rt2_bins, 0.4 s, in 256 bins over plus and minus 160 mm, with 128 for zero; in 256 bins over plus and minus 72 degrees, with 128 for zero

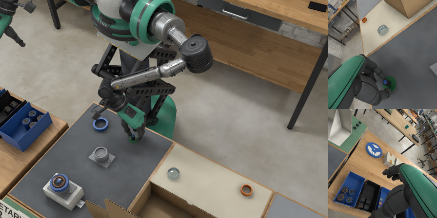R 560 15 1218, 0 0 -100, 100 0 0, 96, tips 15 -12 123, 21 106 124, 4 106 125, -13 107 122, -28 104 102. L 394 388 899, 0 1 -100, 18 -98 -1, 12, tips 15 -28 124, 15 -66 125, 6 -43 72, -10 -41 64, -22 -39 58. Base. Camera 913 952 2017, -48 -39 -78, -63 78 0

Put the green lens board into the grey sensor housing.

0 128 128 128 128 128 128 0 128 128 128 128 128 128 128 128 128 128 128 128 128 128 128 131 128 130 128 128 128 221 128 128 128 128 128 128 128 128 128 128 128 128 128 128 128 128 128 128
